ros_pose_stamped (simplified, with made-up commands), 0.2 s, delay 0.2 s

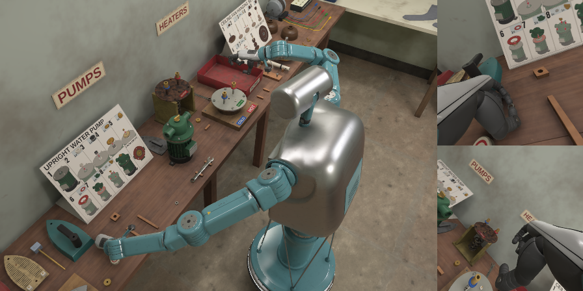R 539 -268 334, 42 9 -90, 89 19 43, 32, tips 16 14 109, 16 80 109, 6 43 75. L 590 594 -5, 9 -33 -94, -96 -27 0, 2, tips 19 -34 106, 20 -58 108, 6 -43 67. Base. Camera -139 953 1347, 36 -57 -74, -84 -54 0
right_pose: {position: {x: 0.5395, y: -0.2679, z: 0.3338}, orientation: {x: 0.614, y: 0.758, z: 0.170, w: 0.137}}
right_gripper: {position: 0.0322}
right_thumb: {thumb_x: 0.0156, thumb_y: 0.0142, thumb_z: 0.1086}
right_index: {index_x: 0.0156, index_y: 0.0796, index_z: 0.1091}
right_middle: {middle_x: 0.0060, middle_y: 0.0433, middle_z: 0.0747}
left_pose: {position: {x: 0.5896, y: 0.5942, z: -0.0047}, orientation: {x: 0.785, y: -0.595, z: 0.139, w: 0.105}}
left_gripper: {position: 0.0016}
left_thumb: {thumb_x: 0.0190, thumb_y: -0.0339, thumb_z: 0.1059}
left_index: {index_x: 0.0198, index_y: -0.0575, index_z: 0.1075}
left_middle: {middle_x: 0.0064, middle_y: -0.0435, middle_z: 0.0666}
base: {forward: 0.0000, left: 0.0000, turn_left: 0.000}

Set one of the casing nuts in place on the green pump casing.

right_pose: {position: {x: 0.5400, y: -0.2675, z: 0.3337}, orientation: {x: 0.614, y: 0.758, z: 0.170, w: 0.137}}
right_gripper: {position: 0.0326}
right_thumb: {thumb_x: 0.0154, thumb_y: 0.0139, thumb_z: 0.1088}
right_index: {index_x: 0.0150, index_y: 0.0800, index_z: 0.1094}
right_middle: {middle_x: 0.0066, middle_y: 0.0430, middle_z: 0.0741}
left_pose: {position: {x: 0.5891, y: 0.5713, z: 0.0185}, orientation: {x: 0.795, y: -0.581, z: 0.139, w: 0.102}}
left_gripper: {position: 0.0000}
left_thumb: {thumb_x: 0.0184, thumb_y: -0.0379, thumb_z: 0.1037}
left_index: {index_x: 0.0194, index_y: -0.0532, index_z: 0.1053}
left_middle: {middle_x: 0.0065, middle_y: -0.0445, middle_z: 0.0629}
base: {forward: 0.0002, left: 0.0002, turn_left: 0.000}
